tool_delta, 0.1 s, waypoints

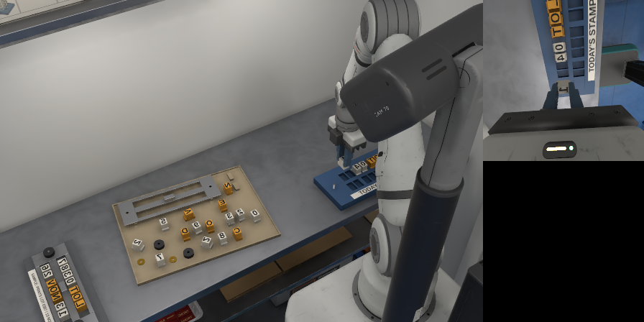R 240 1061 1130, 0 100 -1, 47 -1 -88, 20. Base. Camera 1159, -3 68 73, 100 4 0

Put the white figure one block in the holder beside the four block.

R529498533501501496480 B500500500
